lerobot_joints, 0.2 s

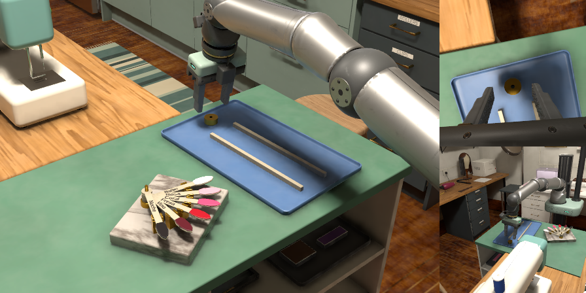R joints 5 70 -1 26 0 73 0, 814 -76 860, 21 -3 -98, -10 -99 1, 55. Torso joints 428. Camera -51 598 1451, 66 -53 -54, -62 -78 1
{"j1.pos": 5.3, "j2.pos": 69.8, "j3.pos": -0.7, "j4.pos": 25.6, "j5.pos": 0.4, "j6.pos": 72.6, "j7.pos": 0.2, "grip.pos": 50, "t1.pos": 428.4}

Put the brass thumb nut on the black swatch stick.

{"j1.pos": 5.3, "j2.pos": 69.9, "j3.pos": -0.7, "j4.pos": 27.7, "j5.pos": 0.4, "j6.pos": 70.4, "j7.pos": 0.1, "grip.pos": 42, "t1.pos": 428.4}
